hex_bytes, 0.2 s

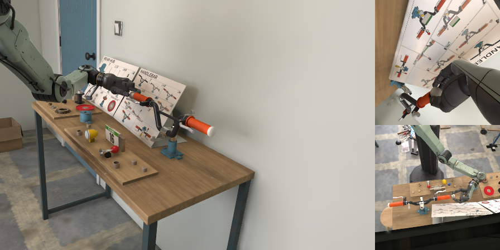R -218 311 1217, 64 3 -77, 75 17 64, 24, tips 20 33 148, 30 75 150, 8 77 149, -13 52 67. Base. Camera 498, 4 33 94, 99 -11 0

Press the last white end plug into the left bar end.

7E97FF8337F6830811EA5800800800800800800800800800800800800800800800
